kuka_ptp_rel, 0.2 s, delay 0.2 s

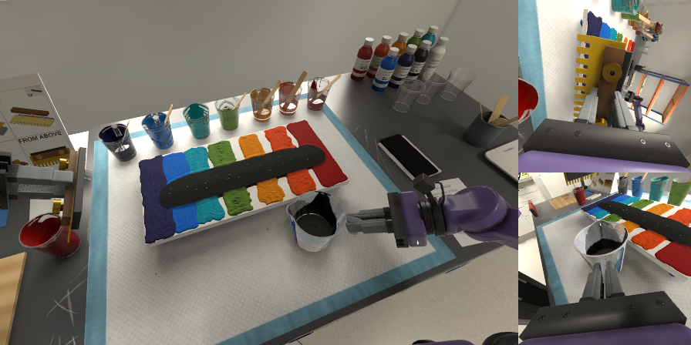R joints 54 109 103 136 143 48 -107, 347 -221 88, 22 86 -46, 97 -25 0, 10. L joints 124 102 64 112 114 87 -3, 426 331 182, 22 -82 -53, 14 -51 85, 27. Torso joints 617. Base. Head -5 52. Camera 125 -6 566, 61 -5 -79, -9 -100 0

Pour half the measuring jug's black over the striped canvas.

R: GRIP(0.0)
L: GRIP(0.3)
